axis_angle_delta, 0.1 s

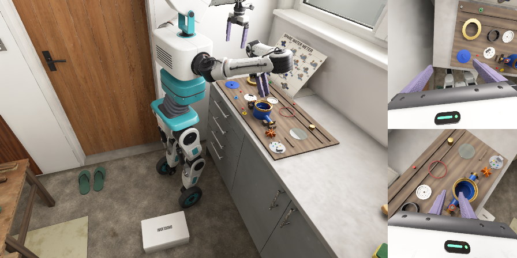R 371 -340 1034, 10 -47 -88, -97 -22 1, 40. L 450 29 1182, 0 0 -100, 0 -100 0, 128. Base. Camera -554 -992 1719, 42 61 -67, 83 -56 2

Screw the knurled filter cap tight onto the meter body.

right position: 2.1 -5.2 -0.1; rotation: 0.38 0.15 0.91 12.7
left position: 0.0 0.0 0.0; rotation: 0.99 -0.13 0.01 0.1
base: 0.0 0.0 0.0
